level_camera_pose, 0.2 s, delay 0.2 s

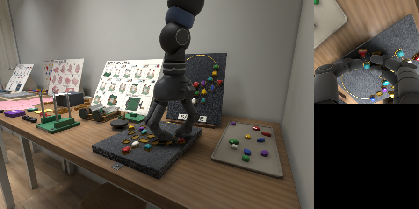R 43 197 440, -1 100 3, -93 0 -36, 18, tips 0 -21 159, 15 18 159, -15 20 160. Base. Camera 228, 0 23 97, 100 1 0
R511549360499600503407500464018t500500500i500500500m500500500 B500500500

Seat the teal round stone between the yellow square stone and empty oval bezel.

R509547360494600499407494464018
